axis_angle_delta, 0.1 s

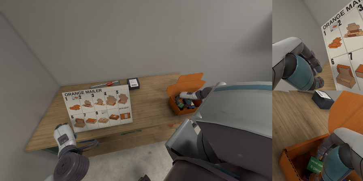R 217 -653 884, 0 0 -100, 100 3 0, 36, tips 21 29 153, 30 85 155, 5 86 155. L 535 93 982, 61 6 -79, -79 -7 -61, 13, tips 21 -42 153, 30 -75 154, 6 -75 154. Base. Head -42 45. Camera 124 -55 1523, 53 -47 -71, -67 -74 0

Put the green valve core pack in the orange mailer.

right position: 0.0 0.0 0.0; gripper: 3.7; thumb: 0.0 0.0 0.0; index: 0.0 0.1 0.0; middle: 0.0 0.1 0.0
left position: 0.0 0.0 0.0; thumb: 0.0 0.0 0.0; index: 0.0 0.0 -0.1
base: 0.0 0.0 0.0
head: 0.2 0.0
